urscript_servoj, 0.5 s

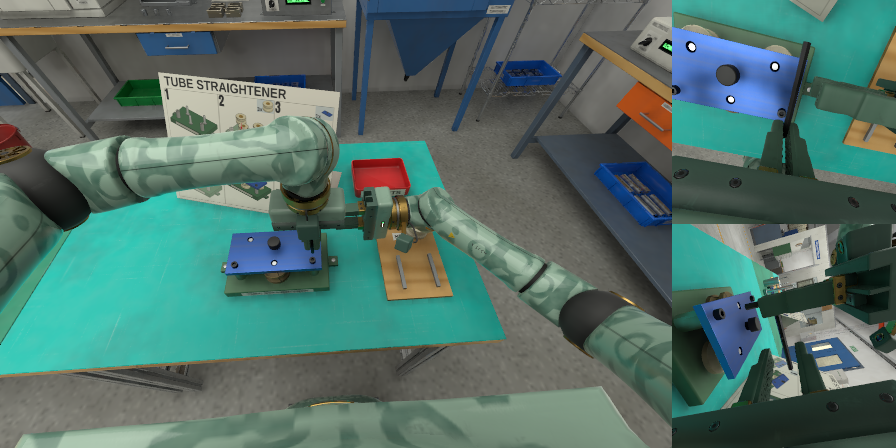R joints 36 30 -48 88 146 -60 16, 452 -8 138, 0 100 -3, 0 3 100, 26. L joints 83 17 -87 105 115 -114 125, 400 21 136, 0 1 -100, -1 -100 -1, 5. Torso joints 348. Base. Head -4 54. Camera 136 -5 554, 59 -4 -81, -7 -100 0
servoj([0.6243, 0.5265, -0.8340, 1.5377, 2.5482, -1.0496, 0.2826]) # right
rq_move(194) # right
servoj([1.4458, 0.2971, -1.5121, 1.8386, 2.0096, -1.9978, 2.1781]) # left
rq_move(242) # left
set_torso([0.348])
set_base([0.000, 0.000, 0.0000])
set_head([-0.0682, 0.9430])

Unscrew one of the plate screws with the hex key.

servoj([0.7288, 0.8381, -0.8717, 1.6788, 2.4823, -1.1351, 0.5071]) # right
rq_move(254) # left
set_base([0.000, 0.000, 0.0007])
